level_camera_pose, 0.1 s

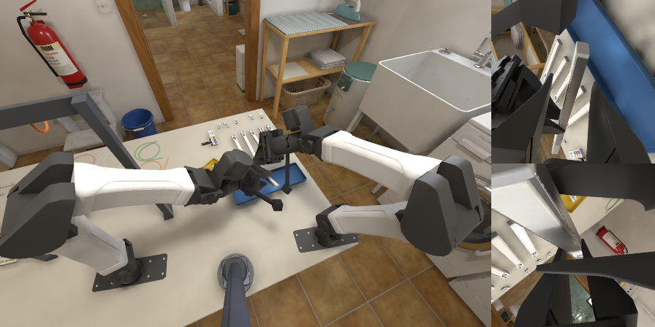R 33 511 392, -75 59 31, -65 -55 -52, 17. L 69 514 334, 53 55 64, -43 83 -36, 40. Camera 638, 0 79 61, 100 0 0
R508628348425559531435445448017 L517628334553555564457583464040

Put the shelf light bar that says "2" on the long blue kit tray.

R512629350424559526439448440007 L514625330553554565458584464049
